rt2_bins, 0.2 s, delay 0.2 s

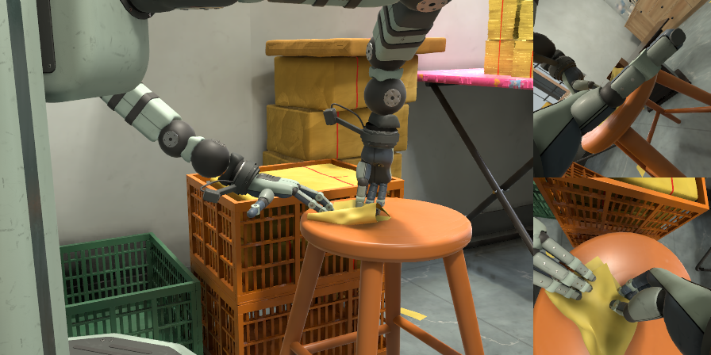R 408 -349 465, -57 12 -81, 82 1 -57, 0, tips 14 37 103, 18 47 106, 5 45 106, -11 47 102. L 379 -245 429, 6 -41 -91, -11 90 -42, 81, tips 103 -4 29, 19 -102 98, 3 -105 101, -11 -101 98. Camera -587 -531 748, 92 33 -22, 33 -94 -2

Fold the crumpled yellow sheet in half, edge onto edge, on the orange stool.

0 128 128 128 128 128 128 255 128 128 128 128 129 129 126 128 128 128 128 128 124 130 128 128 128 128 0 128 128 128 128 128 128 128 128 128 128 128 128
